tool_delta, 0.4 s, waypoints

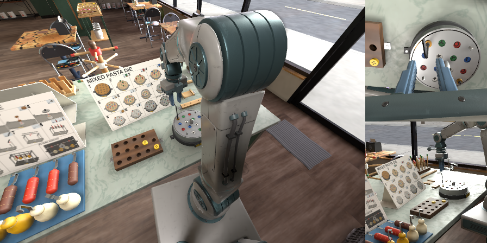R -33 430 480, 3 100 -4, 80 0 60, 30. Camera 627, 0 77 63, 100 0 0

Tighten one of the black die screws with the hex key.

R502503533499498497500
